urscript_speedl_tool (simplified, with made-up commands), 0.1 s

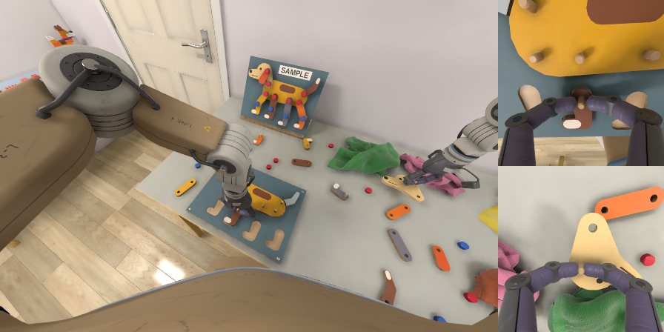R 562 500 291, 0 100 1, -99 0 -12, 3, tips 0 -10 129, 0 9 130. L -39 533 207, -2 100 -1, 88 2 -47, 11, tips 0 15 130, 0 -13 130. Base. Head 0 53. Camera 556, 0 80 59, 100 0 0

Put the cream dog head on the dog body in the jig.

right: speedl(in_tool([-0.049, 0.283, -0.010, 0.00, 0.00, 0.00]), a=5)
right: rq_move(255)
right: set_thumb([0.000, 0.000, 0.000])
right: set_index([0.000, 0.000, 0.000])
left: speedl(in_tool([-0.001, -0.001, -0.038, 0.00, 0.00, 0.00]), a=5)
left: rq_move(212)
left: set_thumb([0.000, 0.000, 0.000])
left: set_index([0.000, 0.000, 0.000])
set_base([0.000, 0.000, 0.00])
set_head([0.00, 0.00])
